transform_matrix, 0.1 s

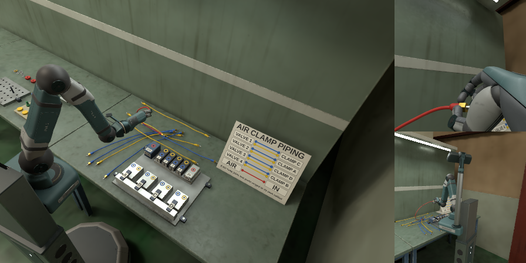R 536 -200 317, 88 -2 -47, 31 -72 62, 2, tips 18 34 107, 19 57 108, 6 45 62. Base. Camera -280 -746 1156, 68 23 -70, 40 -91 9
matrix: 0.345 0.313 0.885 0.536 0.695 -0.719 -0.016 -0.200 0.631 0.621 -0.466 0.317; gripper: 0.002; thumb: 0.018 0.034 0.107; index: 0.019 0.057 0.108; middle: 0.006 0.045 0.062
base: 0.000 0.000 0.000

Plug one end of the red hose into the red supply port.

matrix: 0.401 0.239 0.884 0.517 0.616 -0.785 -0.067 -0.245 0.678 0.572 -0.462 0.296; gripper: 0.000; thumb: 0.019 0.049 0.098; index: 0.022 0.043 0.098
